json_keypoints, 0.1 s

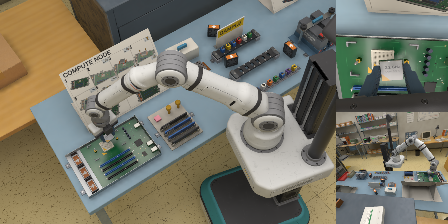R 626 -248 72, -1 -1 -100, -93 -37 1, 39. Base. Camera 578 657 1558, -13 -52 -84, -94 33 -6
{"arm": {"points": [626.9, -246.9, 192.3, 653.1, -237.0, 71.9, 598.2, -258.5, 72.6]}, "base": [0.0, 0.0, 0.000]}

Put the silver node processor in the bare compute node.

{"arm": {"points": [644.4, -244.8, 172.0, 669.6, -238.3, 51.9, 618.3, -251.5, 52.1]}, "base": [0.3, 0.0, 0.000]}
